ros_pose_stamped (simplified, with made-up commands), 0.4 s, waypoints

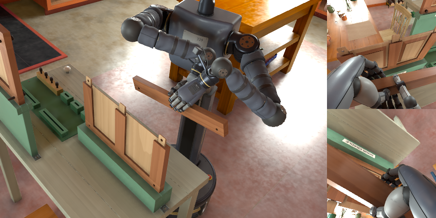R 443 80 352, 94 -29 -19, -13 22 -97, 53, tips 14 11 125, 21 79 125, 4 79 125, -13 80 122, -28 81 109. L 459 105 383, -26 -47 -84, -95 25 16, 25, tips 16 -29 123, 21 -68 125, 4 -70 125, -12 -72 122, -27 -75 109. Base. Camera 1399 510 1194, -69 -33 -65, -51 86 10
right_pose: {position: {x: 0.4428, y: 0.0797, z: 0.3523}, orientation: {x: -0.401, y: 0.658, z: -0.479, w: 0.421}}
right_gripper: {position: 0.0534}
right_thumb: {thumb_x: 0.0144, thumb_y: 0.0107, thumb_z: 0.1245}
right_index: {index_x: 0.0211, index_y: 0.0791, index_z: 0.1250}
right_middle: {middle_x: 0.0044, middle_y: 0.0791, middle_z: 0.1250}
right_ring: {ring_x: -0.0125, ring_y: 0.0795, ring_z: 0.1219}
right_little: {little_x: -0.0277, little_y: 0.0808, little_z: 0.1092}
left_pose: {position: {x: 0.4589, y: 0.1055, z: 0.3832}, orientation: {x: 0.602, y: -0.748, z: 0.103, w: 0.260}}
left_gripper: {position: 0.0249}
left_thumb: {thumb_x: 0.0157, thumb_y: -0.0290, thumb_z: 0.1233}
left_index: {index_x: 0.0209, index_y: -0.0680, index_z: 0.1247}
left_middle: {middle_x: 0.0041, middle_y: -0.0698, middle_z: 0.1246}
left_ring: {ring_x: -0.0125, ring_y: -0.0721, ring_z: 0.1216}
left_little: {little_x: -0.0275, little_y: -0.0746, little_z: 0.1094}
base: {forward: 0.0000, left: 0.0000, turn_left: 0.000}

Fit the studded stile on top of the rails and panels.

right_pose: {position: {x: 0.4421, y: 0.0796, z: 0.3531}, orientation: {x: -0.400, y: 0.659, z: -0.478, w: 0.422}}
right_gripper: {position: 0.0387}
right_thumb: {thumb_x: 0.0163, thumb_y: 0.0567, thumb_z: 0.1105}
right_index: {index_x: 0.0206, index_y: 0.0579, index_z: 0.1209}
right_middle: {middle_x: 0.0044, middle_y: 0.0609, middle_z: 0.1207}
right_ring: {ring_x: -0.0116, ring_y: 0.0711, ring_z: 0.1205}
right_little: {little_x: -0.0285, little_y: 0.0785, little_z: 0.1095}
left_pose: {position: {x: 0.4585, y: 0.1064, z: 0.3775}, orientation: {x: 0.601, y: -0.749, z: 0.103, w: 0.259}}
left_gripper: {position: 0.0344}
left_thumb: {thumb_x: 0.0150, thumb_y: -0.0214, thumb_z: 0.1245}
left_index: {index_x: 0.0209, index_y: -0.0713, index_z: 0.1255}
left_middle: {middle_x: 0.0041, middle_y: -0.0714, middle_z: 0.1256}
left_ring: {ring_x: -0.0125, ring_y: -0.0720, ring_z: 0.1216}
left_little: {little_x: -0.0274, little_y: -0.0744, little_z: 0.1094}
